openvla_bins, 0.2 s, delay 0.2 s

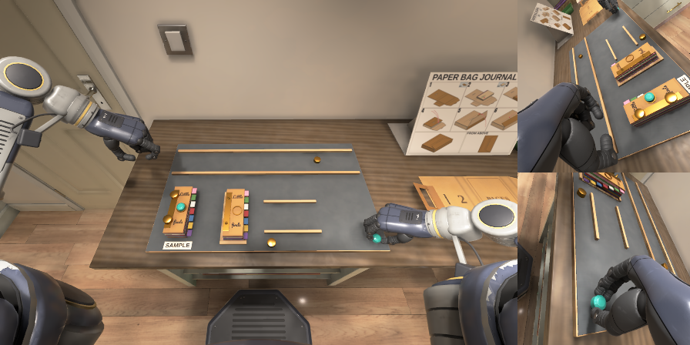R 317 172 554, 0 58 81, -87 -40 29, 15, tips 16 30 124, 23 61 125, 7 60 125, -10 40 61, -21 40 55. L -294 -32 528, 0 58 81, -100 7 -5, 13, tips 17 -28 106, 17 -67 107, 6 -44 74, -10 -40 66, -21 -39 60. Base. Head 0 54. Camera 1478, 0 -59 -81

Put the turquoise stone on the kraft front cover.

102 115 119 128 128 128 0 129 129 128 128 128 128 128 128 128 128 129 126 128 129 127 128 128 128 128 128 128 35 128 128 128 128 128 128 128 128 128 128 128 128 128 128 128 128 128 128 128 128
